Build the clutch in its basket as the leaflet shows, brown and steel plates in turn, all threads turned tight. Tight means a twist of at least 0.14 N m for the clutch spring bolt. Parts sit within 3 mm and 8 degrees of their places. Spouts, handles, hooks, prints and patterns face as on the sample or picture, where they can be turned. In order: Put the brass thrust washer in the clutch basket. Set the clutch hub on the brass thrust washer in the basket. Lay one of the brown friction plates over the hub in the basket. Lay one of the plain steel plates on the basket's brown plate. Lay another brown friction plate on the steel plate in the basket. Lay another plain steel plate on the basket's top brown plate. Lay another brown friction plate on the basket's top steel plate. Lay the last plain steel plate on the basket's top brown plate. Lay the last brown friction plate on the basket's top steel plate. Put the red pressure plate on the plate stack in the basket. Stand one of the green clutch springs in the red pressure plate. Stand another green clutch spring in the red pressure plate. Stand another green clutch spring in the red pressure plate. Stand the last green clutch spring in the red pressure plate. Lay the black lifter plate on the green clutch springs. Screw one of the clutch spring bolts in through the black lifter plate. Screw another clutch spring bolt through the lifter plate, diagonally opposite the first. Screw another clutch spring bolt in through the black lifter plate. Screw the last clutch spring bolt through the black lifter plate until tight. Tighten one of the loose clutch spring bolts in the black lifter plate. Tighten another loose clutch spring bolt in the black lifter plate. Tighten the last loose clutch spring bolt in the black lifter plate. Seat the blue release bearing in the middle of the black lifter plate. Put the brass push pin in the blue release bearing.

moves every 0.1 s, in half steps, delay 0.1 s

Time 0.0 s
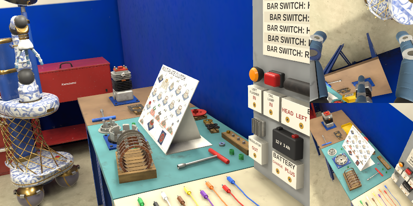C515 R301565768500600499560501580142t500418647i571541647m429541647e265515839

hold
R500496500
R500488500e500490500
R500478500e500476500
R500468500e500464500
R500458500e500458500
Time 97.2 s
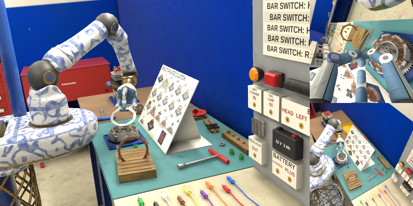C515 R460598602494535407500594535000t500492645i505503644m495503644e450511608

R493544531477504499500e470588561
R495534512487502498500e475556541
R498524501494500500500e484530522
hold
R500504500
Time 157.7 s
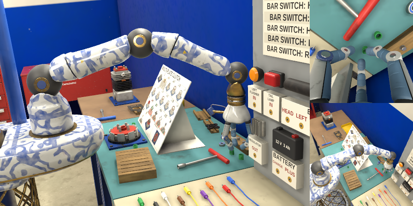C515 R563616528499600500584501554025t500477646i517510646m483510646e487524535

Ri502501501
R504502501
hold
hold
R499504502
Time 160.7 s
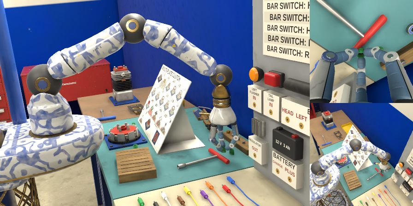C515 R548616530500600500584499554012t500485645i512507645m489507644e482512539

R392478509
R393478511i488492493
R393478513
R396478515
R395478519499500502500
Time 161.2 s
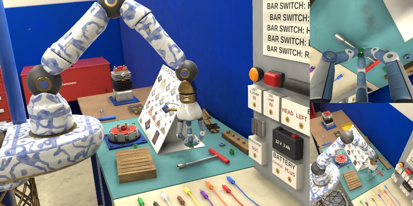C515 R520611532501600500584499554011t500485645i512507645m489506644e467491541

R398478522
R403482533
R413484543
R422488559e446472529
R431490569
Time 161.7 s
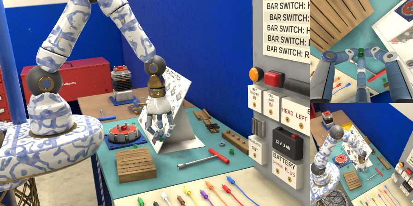C515 R496606541501600500584500554011t500485645i512507645m489506644e451478544

R439492581
R443494588
R444496592
R447496593500500500500
R447496593
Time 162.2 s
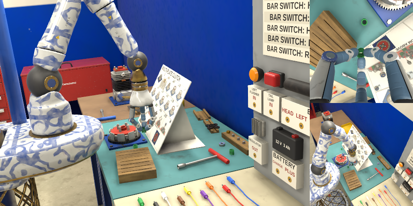C515 R480605563500600500584500554011t500485645i512507645m489506644e439474553

R446496591
R449498586
R451500581
R460502568
R468506553
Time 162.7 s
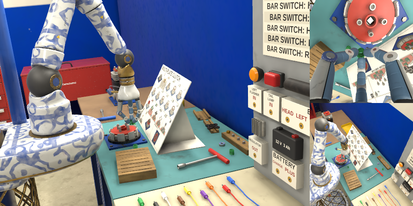C515 R466605585500600499584500554011t500485645i512507645m489506644e429474562

R479506535
R488504522
R495502510
hold
hold
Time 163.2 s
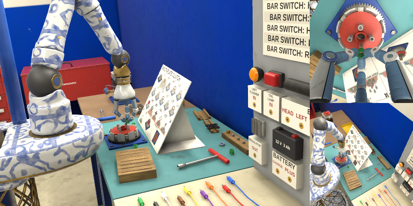C515 R462606592500600499584500554011t500485645i512507645m489506644e427475566

hold
R500502500
R500504500
R502508499
R502510499
R500510500
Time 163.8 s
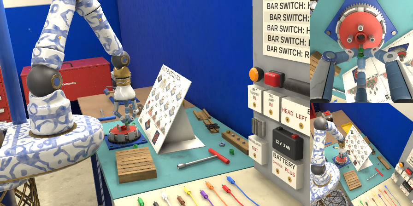C515 R462607592500600500584500554011t500485645i512507645m489506644e428476567

R500508500t500510495i489491493m510494494
hold
hold
hold
R500504500
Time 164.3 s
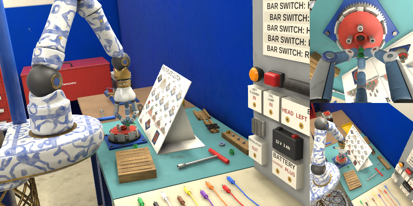C515 R462608592500600500584500554011t500485645i512506645m489506644e429477568

R500508500
R500514500
R500518500
R500516500
R500510500
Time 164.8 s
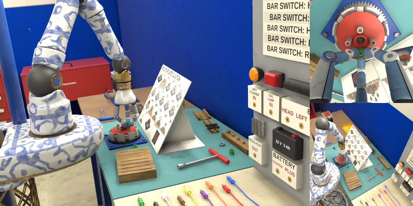C515 R462612592500600500584500554011t500485645i512506645m489506644e430478569

R499506498
hold
R500500500
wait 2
Ri488492493m509493495
Rt500505498i494496497m505497498
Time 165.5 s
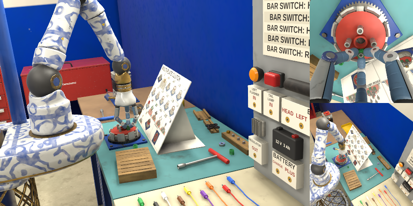C515 R462613592500600500584500554011t500485645i512506645m489506644e431479570

R500498500t500501500i500499500m501500500
Rt500499500i501500500m500501500
Rt500498500i501501500m499501500
Rt500498499i502501499m498501499
hold
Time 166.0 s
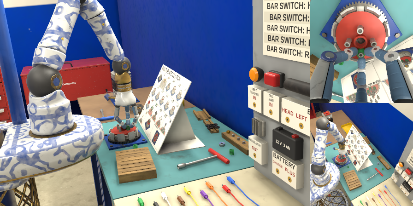C515 R462613592500600500584500554016t500482646i514508645m488508645e431479570

Rt500499500
Rt500499501i502501501m497501501
Rt500498501i503502502m496502502
Rt500498501m496502502
Ri502502501m497502501
hold
Rt500499500
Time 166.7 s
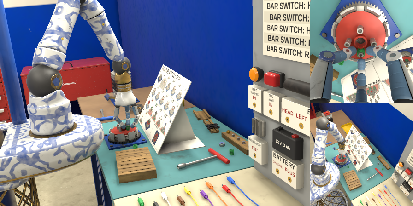C515 R462613592500600500584500554024t500480646i517510646m483510646e431479570

Ri501500500m499500500
hold
hold
R501490498
R506480492
R519464480
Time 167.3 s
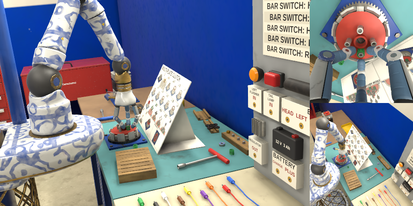C515 R462612592500600500584500554026t500479646i518510646m482510646e431478570

R533454465t500499500i501501500
R547450448e495476456
R558450437e501480454
R565452432e505482455
R570452427e510486457
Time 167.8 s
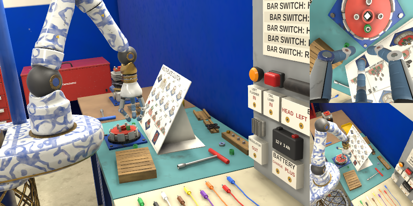C515 R472601582500600500584500554028t500478646i519511646m482510646e430473559

R570452427e509490462
R568452427e511492466
R568454427e512496471
R568454427
R570454427500500500500
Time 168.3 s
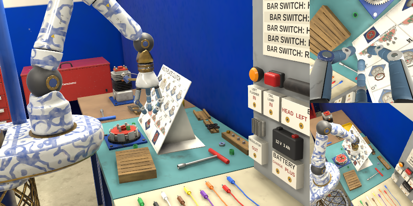C515 R490588563500600500584500554028t500478646i519511646m482510646e432470549

R570454427
R569454429
R569456431
R575462436
R581472442
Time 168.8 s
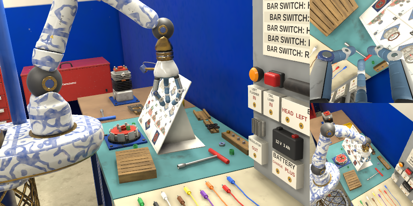C515 R508576544500600500584500554028t500478646i519511646m482510646e439471544

R588482453499502498500
R594492459499504498500
R596508473499506498500
R594526486499510498500
R587542499499518498500e576570511
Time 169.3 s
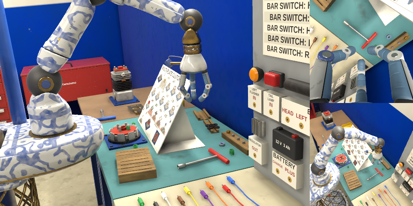C515 R531572532499600500585500552028t500478646i519511646m482510646e456481543

R579554508499526498500e571574514
R570568519499534498500
R562580525499540498500
R554586528501540498500
R545588526501536498500
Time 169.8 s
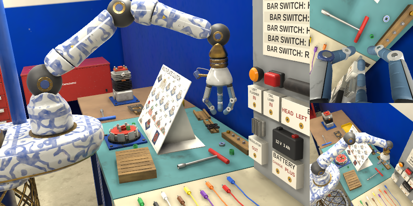C515 R551587535499600500595501530028t500478646i519511646m482510646e475501546

R534586521501530498500
R525582515499522498500
R516578510499514498500
R506570507
R501552504501502498500
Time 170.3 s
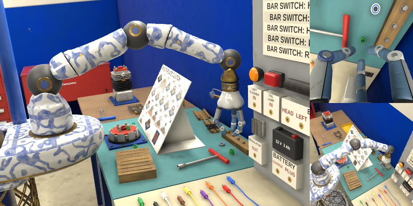C515 R559608539499600500600501507028t500478646i519511646m482510646e484520547

R501532502
R500514500
R500504500
hold
hold
R500506500
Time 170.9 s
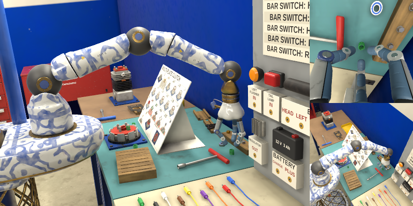C515 R560616540500600500600500506028t500478646i519511646m482510646e485524547

R499514502
R499524502
R499528502498500499500
R500528500
R500522500t500502500i498499500m502499500
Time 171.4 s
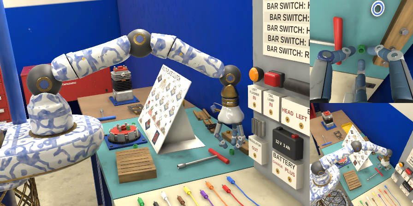C515 R560621540500600500600500506028t500478646i519511646m482510646e486526547

R500516500t500504500i497498500m503499500
R498510501i497498500
Rt500502499i497498499m504498499
R500500500t500501500i499499500m501499500
Rt500503499i496498498m504498498
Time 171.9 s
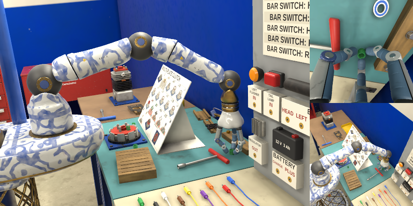C515 R560625540500600499600500506021t500482646i516509646m484509646e486528547

Rt500506498i492496497m507496497
Rt500503501i498499501m503498501
Rt500498501i502501501m498501501
Rt500503499i497498498m504498498
Rt500508495i489494493m510494493
